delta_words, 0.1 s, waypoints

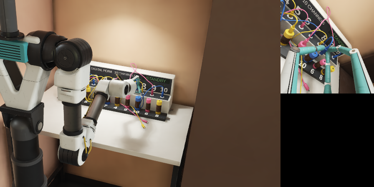R 36 676 1529, 30 32 90, 93 -31 -21, 5, tips 0 -14 197, 4 4 196, -4 5 198. Base. Camera 864, 3 43 90, 100 -8 0

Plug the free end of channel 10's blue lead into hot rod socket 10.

R right 11 down 22 away 25 tipaway 5 ccw 2 tipleft 4 open 24t500523491i477484487m527482484 B500500500
